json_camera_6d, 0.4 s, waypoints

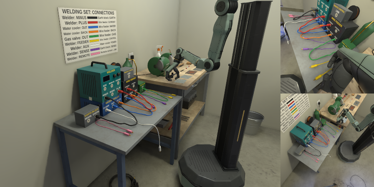R 306 -120 1753, 26 95 16, -97 25 6, 14, tips 22 33 129, 23 80 130, 8 52 90, -14 48 80. Base. Camera 1480, 0 -93 -37
{"arm": {"position": [0.306, -0.120, 1.753], "rotation": [-0.016, 0.173, -0.985, -0.965, 0.254, 0.060], "gripper": 0.014, "thumb": [0.022, 0.033, 0.129], "index": [0.023, 0.080, 0.130], "middle": [0.008, 0.052, 0.090], "ring": [-0.014, 0.048, 0.080]}, "base": [0.000, 0.000, 0.000]}

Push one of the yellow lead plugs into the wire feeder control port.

{"arm": {"position": [0.281, -0.067, 1.728], "rotation": [0.424, 0.067, -0.903, -0.861, 0.340, -0.379], "gripper": 0.014, "thumb": [0.022, 0.033, 0.128], "index": [0.023, 0.079, 0.130], "middle": [0.008, 0.052, 0.089], "ring": [-0.014, 0.049, 0.080]}, "base": [0.000, 0.000, 0.000]}
